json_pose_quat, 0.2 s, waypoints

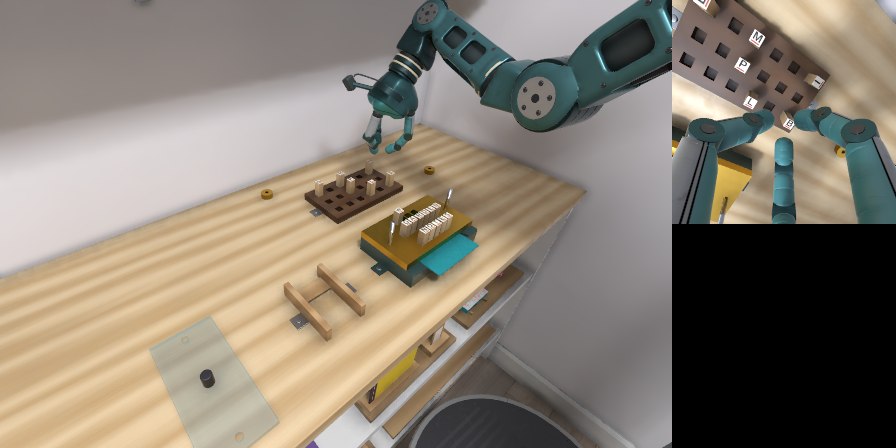R 598 -4 928, 22 -4 -97, 15 -99 8, 22, tips 0 -19 152, 17 10 152, -17 10 153. Base. Camera 95 487 1261, 62 -47 -63, -58 -81 2
{"arm": {"position": [0.598, -0.004, 0.928], "rotation": [0.031, 0.991, 0.078, 0.108], "gripper": 0.022, "thumb": [0.000, -0.019, 0.152], "index": [0.017, 0.010, 0.152], "middle": [-0.017, 0.010, 0.153]}, "base": [0.000, 0.000, 0.000]}

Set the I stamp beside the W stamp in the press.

{"arm": {"position": [0.635, -0.023, 0.934], "rotation": [0.033, 0.968, 0.216, 0.124], "thumb": [0.000, -0.019, 0.153], "index": [0.017, 0.009, 0.152], "middle": [-0.017, 0.009, 0.153]}}
